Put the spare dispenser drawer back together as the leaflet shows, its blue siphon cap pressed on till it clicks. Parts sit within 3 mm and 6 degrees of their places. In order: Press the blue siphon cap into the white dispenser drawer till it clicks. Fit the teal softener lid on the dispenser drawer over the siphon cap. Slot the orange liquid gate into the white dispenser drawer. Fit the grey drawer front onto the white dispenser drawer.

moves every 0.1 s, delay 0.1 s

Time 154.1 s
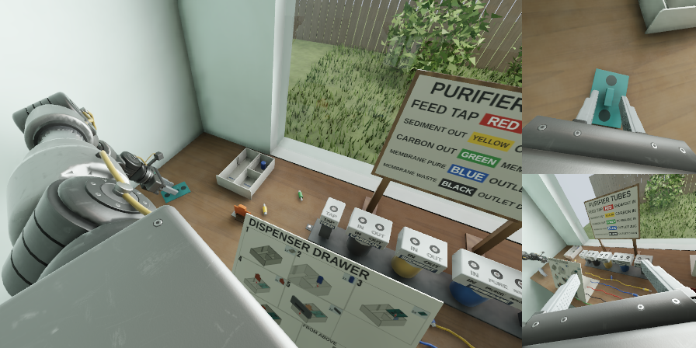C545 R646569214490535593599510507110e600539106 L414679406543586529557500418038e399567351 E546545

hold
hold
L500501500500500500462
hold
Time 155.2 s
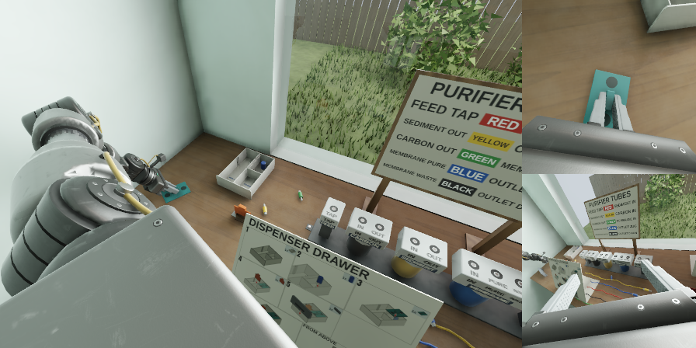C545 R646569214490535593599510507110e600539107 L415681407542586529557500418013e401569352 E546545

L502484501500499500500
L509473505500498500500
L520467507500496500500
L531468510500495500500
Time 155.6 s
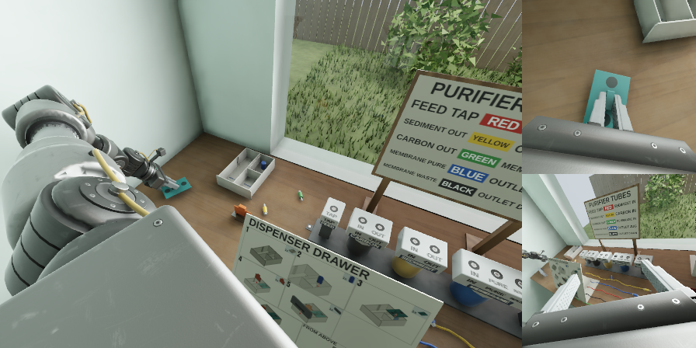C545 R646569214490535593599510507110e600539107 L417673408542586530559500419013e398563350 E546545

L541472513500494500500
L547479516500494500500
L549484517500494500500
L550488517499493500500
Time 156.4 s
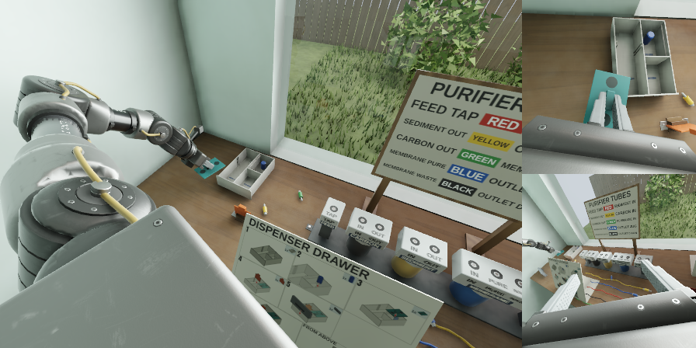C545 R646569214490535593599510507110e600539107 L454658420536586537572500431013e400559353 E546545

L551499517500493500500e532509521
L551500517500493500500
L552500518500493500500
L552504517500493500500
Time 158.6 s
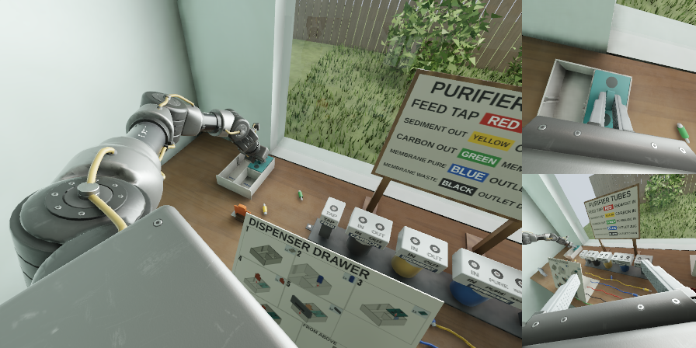C545 R646568214490535593599510507110e600539107 L501667437526586544587500450013e443575370 E546545

L500508500
hold
hold
L500502500500500500515
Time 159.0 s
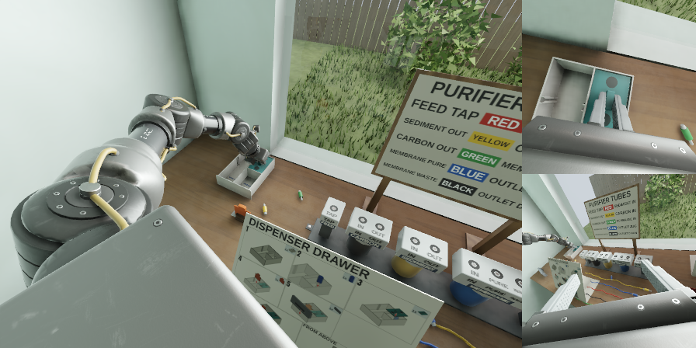C545 R646568214490535593599510507110e600539107 L501669437526586545587500450013e444576370 E546545

hold
hold
hold
L500501500
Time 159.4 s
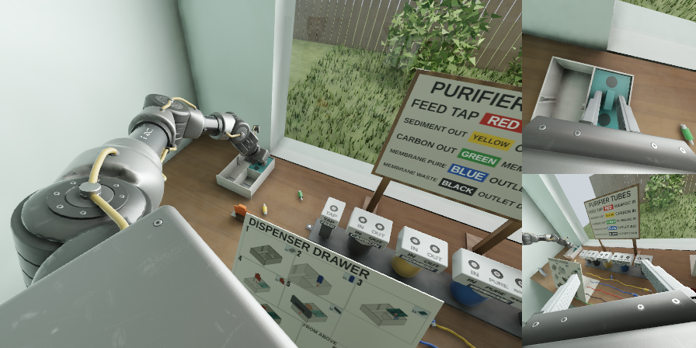C545 R646568214490535593599510507110e600539107 L501669437526586544586500450028e444576370 E546545

L499495499
L498486497500500500524
L495477487
L491474474
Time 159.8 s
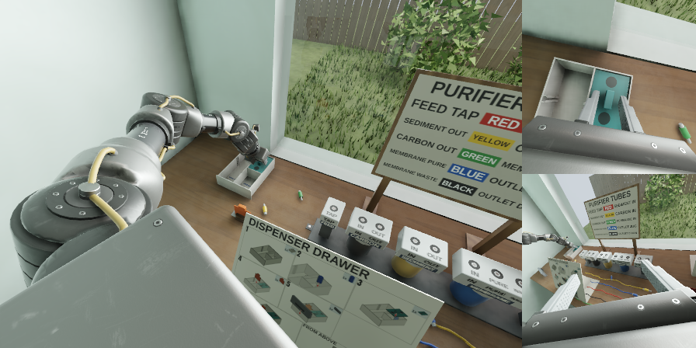C545 R646568214490535593599510507110e600539107 L501666436526586545586500450042e442575370 E546545

L488476461
L485482452499499500500
L484488447
L483492445499499501500
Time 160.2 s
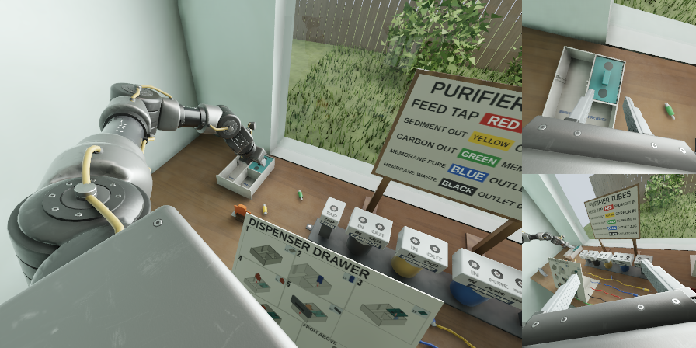C545 R646568214490535593599510507110e600539107 L496656420525586545587500451052e425567367 E546545

L483494444
L483496443498500501500
L483498443
L484500443e482493491
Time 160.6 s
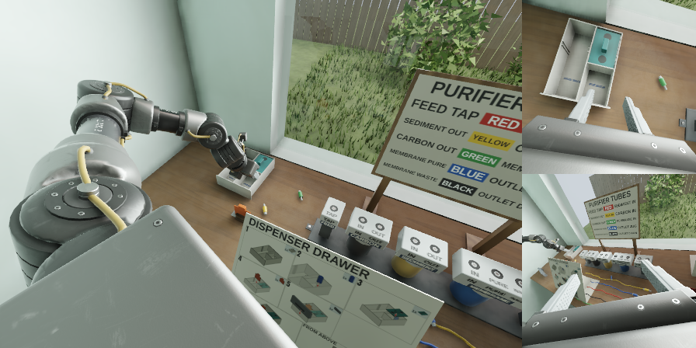C545 R646568214490535593599510507110e600539107 L490653400524586544587500451052e417564363 E546545

L484504444499499500500e487494493
L486507448499499500500e490498495
L490511460499499501500
L493515474
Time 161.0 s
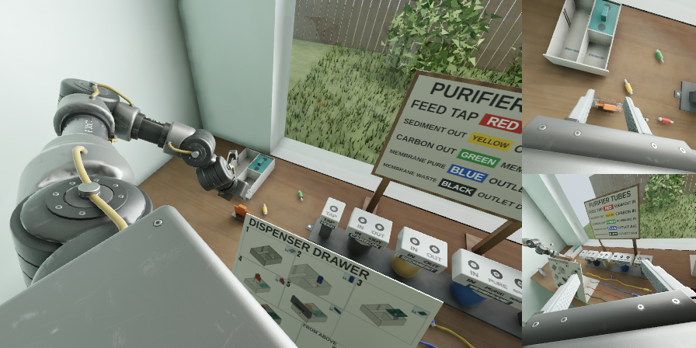C545 R646569214490535593599510507110e600539107 L483655376524587543588500452052e411564360 E546545

L498512489499500500500
L499507496499500500500
hold
hold
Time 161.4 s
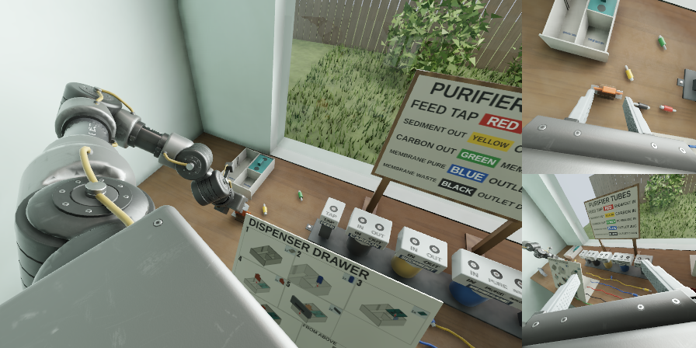C545 R646569214490535593599510507110e600539107 L482658371523587543588500452052e411565360 E546545

L502507503
L504514506
L506521509
L505522510
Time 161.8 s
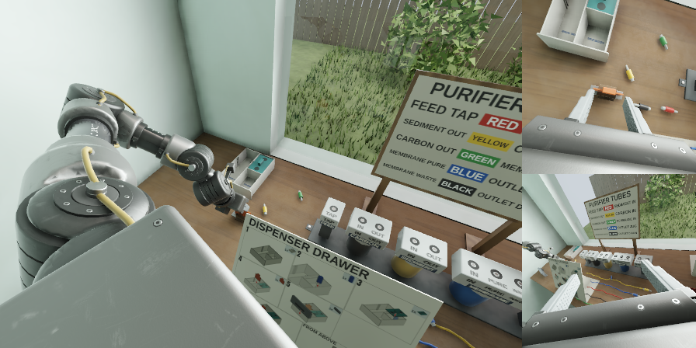C545 R646569214490535593599510507110e600539107 L483660373523587543588500452052e412567361 E546545

L505520509
L503514506
L502507503
L500503501
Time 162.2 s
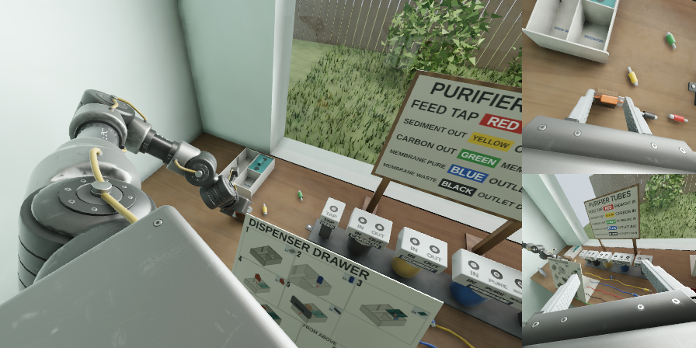C545 R646569214490535593599510507110e600539107 L485668376523587543588500452052e416570361 E546545

hold
L499501500500500500460
L500501500500500500460
L500501500500500500460
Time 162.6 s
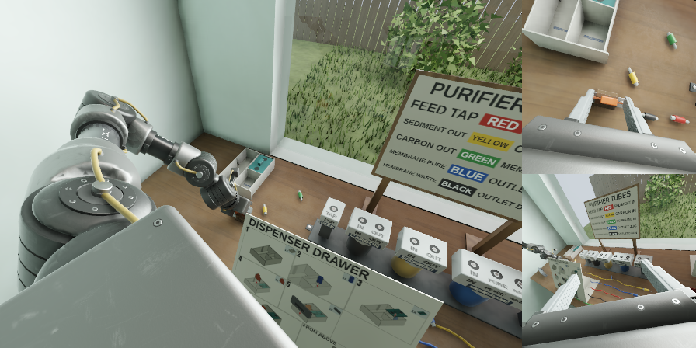C545 R646569214490535593599510507110e600539107 L485668376523587543588500452045e416570361 E546545

L500501500500500500460
L500501500500500500469
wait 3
L500494500
L500486500
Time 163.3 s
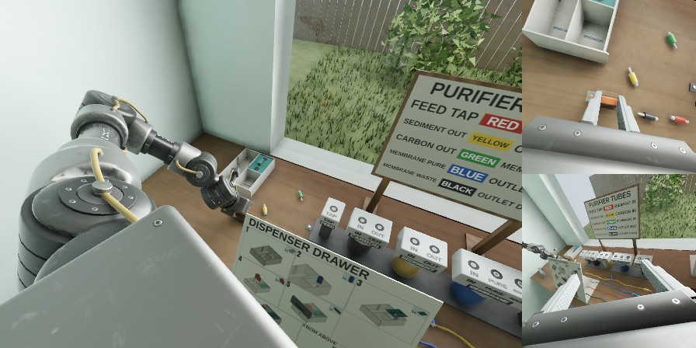C545 R646569214490535593599510507110e600539107 L485668376523587543588500452027e416571362 E546545

L499477504
L499472509
L499470523
L499472536500501500500
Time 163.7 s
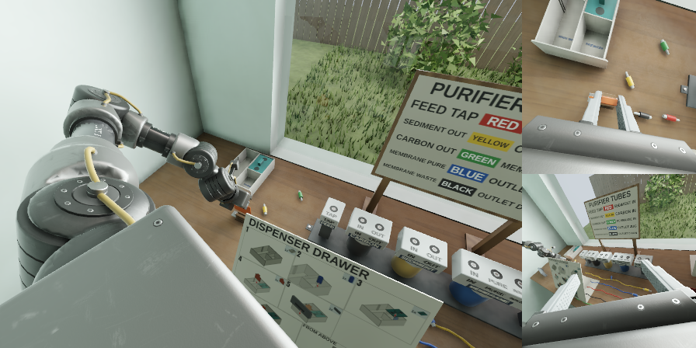C545 R646569214490535593599510507110e600539107 L485658379523587543588500452027e413565361 E546545

L499478547
L498483551
L498489553
L498492553
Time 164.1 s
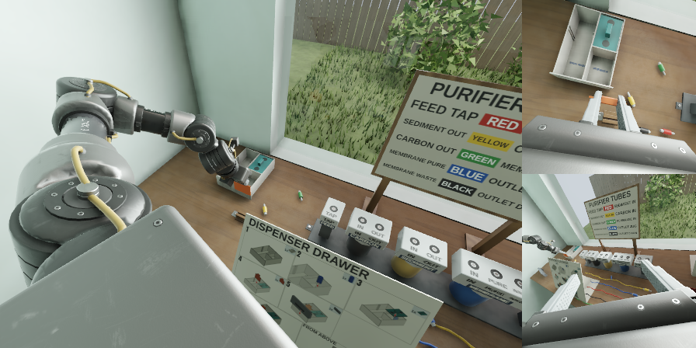C545 R646569214490535593599510507110e600539107 L484650395524587542587500451027e411562361 E546545

L499495554501501500500
L499498554
L499501555
L498504554500500500500e525502512
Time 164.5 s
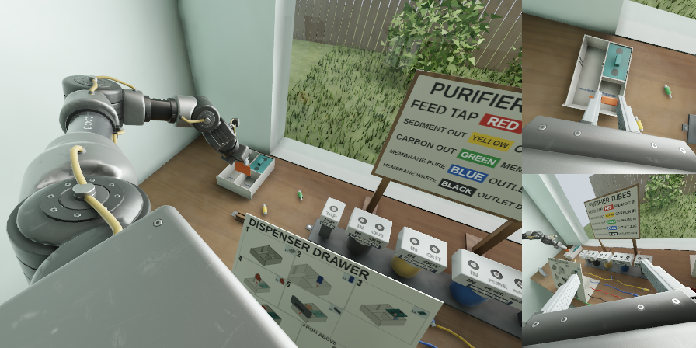C545 R646569214490535593599510507110e600539107 L484647416524587542587500451027e415562363 E546545

L498508551
L498511546501501500500
L499514533
L499515520
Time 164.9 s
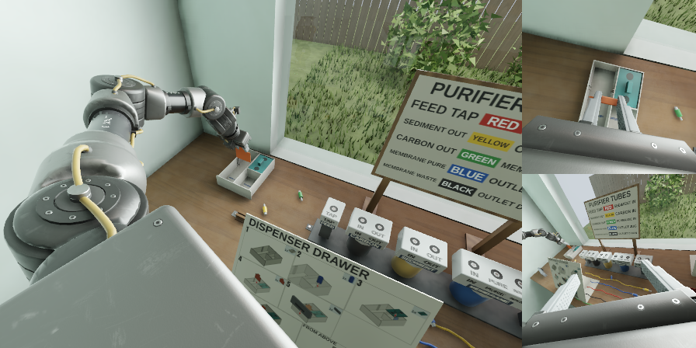C545 R646569214490535593599510507110e600539107 L483649436525588542587499450027e426564367 E546545

L499510508
L499505502
hold
hold
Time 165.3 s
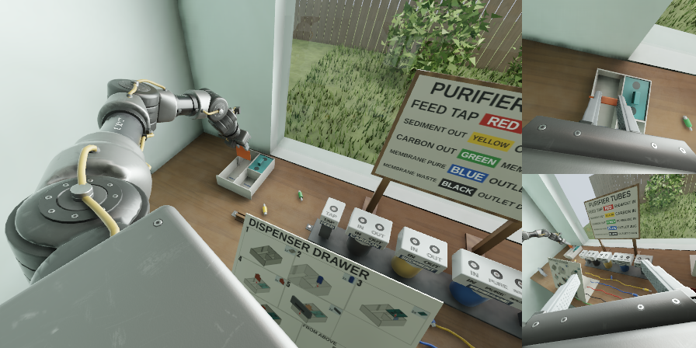C545 R646569214490535593599510507110e600539107 L483653442525587542586500450027e430566368 E546545

hold
L500502500
L500503500499500500500
L500505500
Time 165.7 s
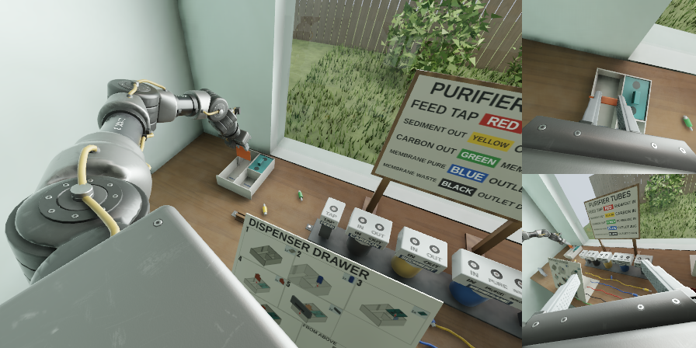C545 R646569214490535593599510507110e600539107 L483653442525587542586500450027e430566369 E546545

L501506500
L501507500
L500507500
L499507500
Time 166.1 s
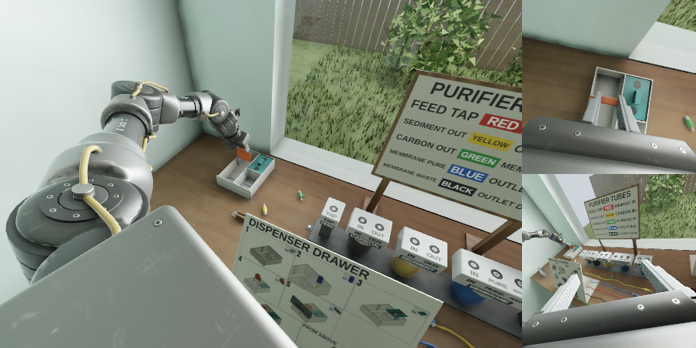C545 R646569214490535593599510507110e600539107 L483656442525588542586500450027e432568369 E546545

L500507500
L500507500
L500507500
L500507500
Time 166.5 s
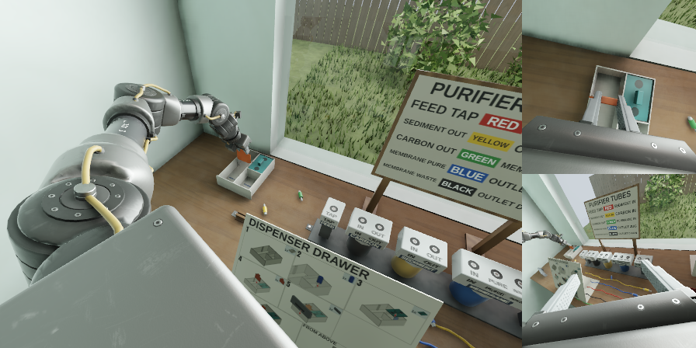C545 R646569214490535593599510507110e600539107 L483658442525588542586500450027e432569369 E546545

L500507500
L500507500
L500507500
L500507500
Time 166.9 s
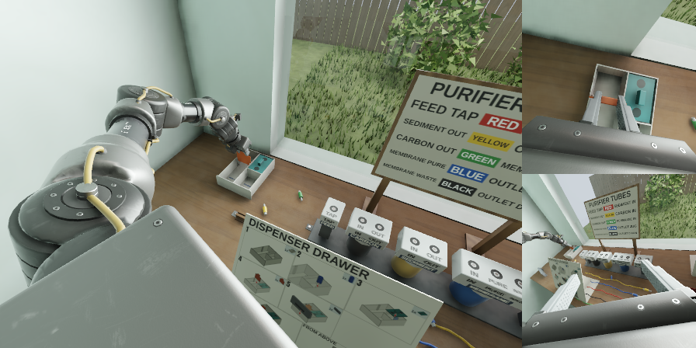C545 R646569214490535593599510507110e600539107 L483660442525588542586500450027e433570369 E546545

L500507500
L500507500
L500507500
L500507500
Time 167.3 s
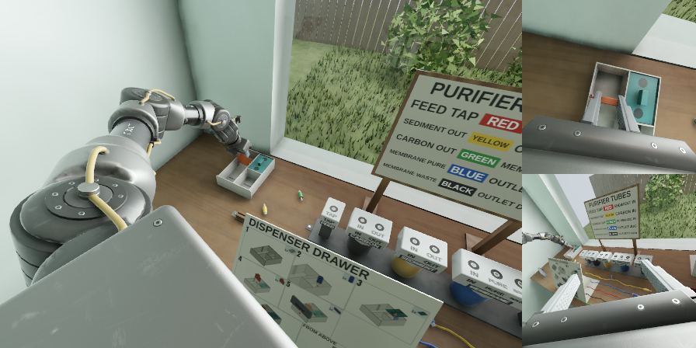C545 R646569214490535593599510507110e600539107 L483663442525588542586500450027e434572369 E546545

L500508500
L500508500
L500507500
L500507500
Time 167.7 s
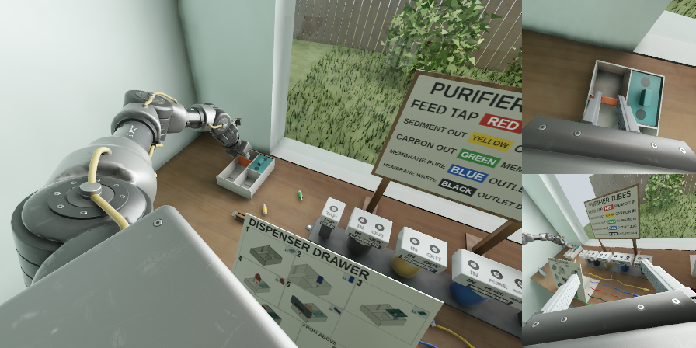C545 R646569214490535593599510507110e600539107 L483666442525588542586500450027e435573369 E546545

L500507500
L500507500
L499507500
hold
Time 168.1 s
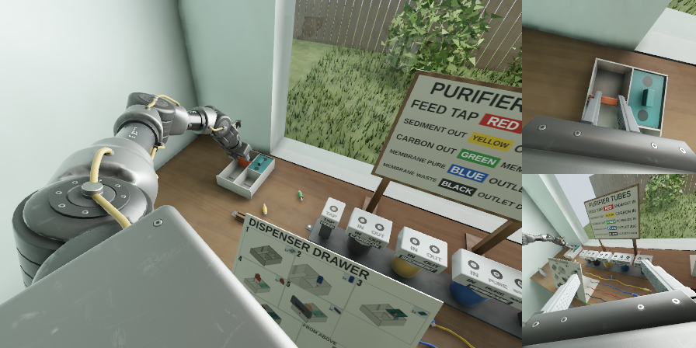C545 R646569214490535593599510507110e600539107 L483668442525588542586500450027e436574369 E546545

hold
L500502500500500500515
hold
hold
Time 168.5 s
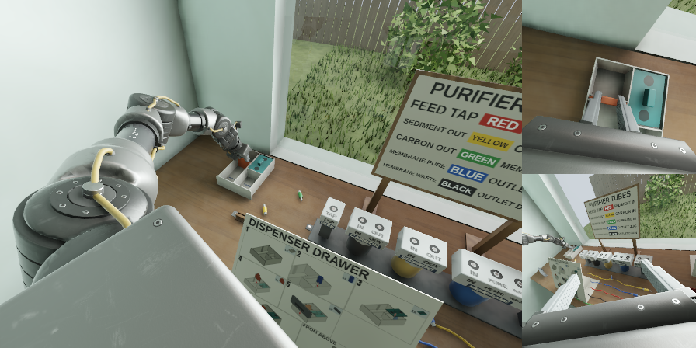C545 R646569214490535593599510507110e600539107 L483668442525587542586500450028e436575369 E546545

hold
L500500500
L499493499
L497485497500499500505
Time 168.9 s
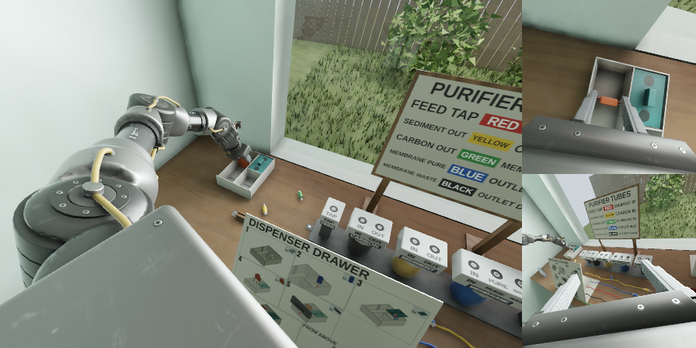C545 R646569214490535593599510507110e600539107 L483668441525588542586500450042e436574369 E546545

L490480490500494500500
L482479482500489500500
L471481473499484500500
L464486466499482500500
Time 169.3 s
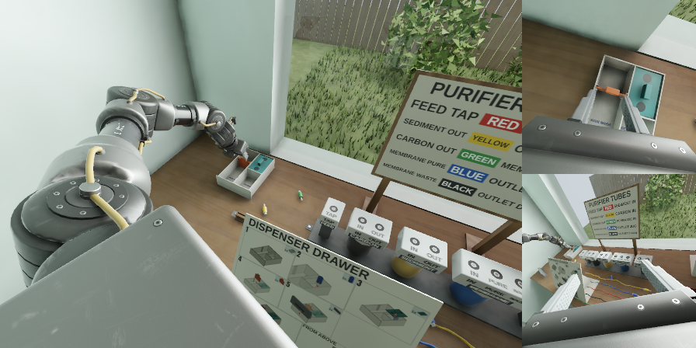C545 R646569214490535593599510507110e600539107 L476659435519588545592500462047e424568366 E546545

L459492462499481500500
L458495460499480500500
L457497460499480500500
L456497459499480500500
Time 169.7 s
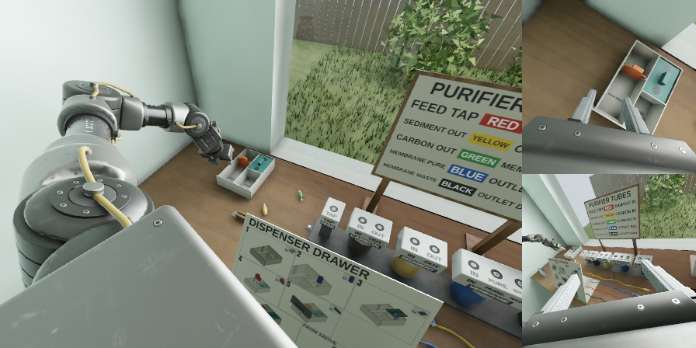C545 R646569214490535593599510507110e600539107 L460656420506588547599499488047e409563359 E546545

L456498458499480501500
L456499458499481500500
L456500458499481500500
L456501459499481500500
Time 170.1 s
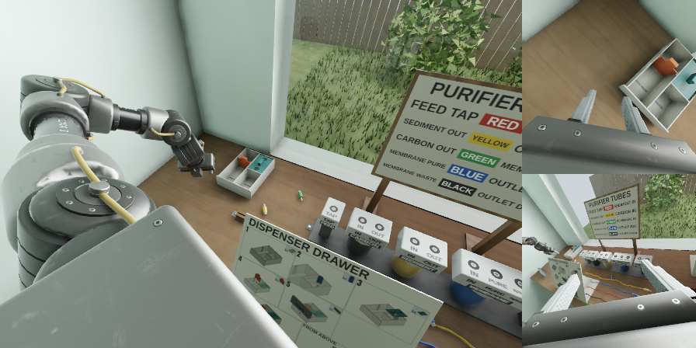C545 R646569214490535593599510507110e600539107 L443655403494588547599499514047e399557352 E546545

L455502458499480501500
L456502459499480500500
L456502459499480500500e481488482
L455503459499481500500e481489480
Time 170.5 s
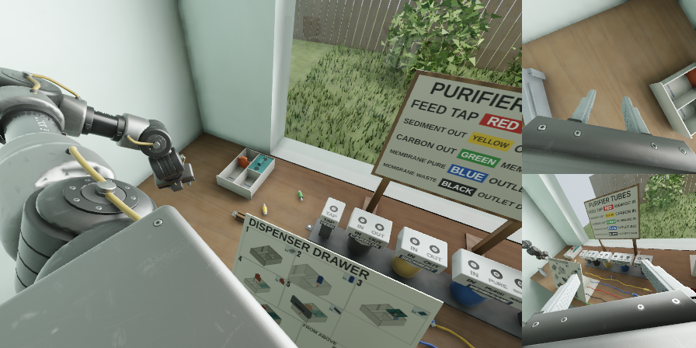C545 R646569214490535593599510507110e600539107 L427655388483588544593499538047e393553347 E546545

L456505460499481500500
L455507460499480500500
L458508463499481500500
L461510467499482500500
